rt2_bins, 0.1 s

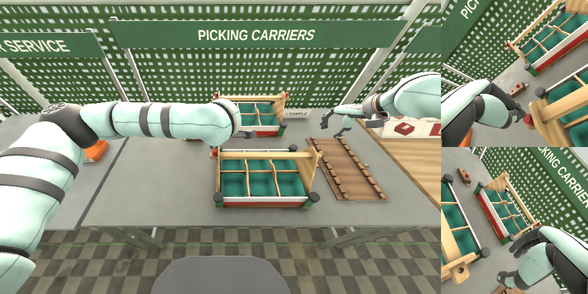R 500 -359 243, 0 0 -100, 94 34 0, 35, tips 13 16 104, 18 63 105, 4 63 106. L 459 16 216, 0 0 -100, -97 -26 0, 0, tips 11 -41 102, 18 -37 104, 4 -40 104. Base. Head 0 42. Camera 135 -2 578, 66 0 -75, 0 -100 0

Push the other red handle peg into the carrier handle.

0 128 128 128 128 128 128 145 128 128 128 128 128 128 128 128 128 128 128 128 128 128 128 255 126 134 132 129 124 131 127 126 130 128 128 128 128 128
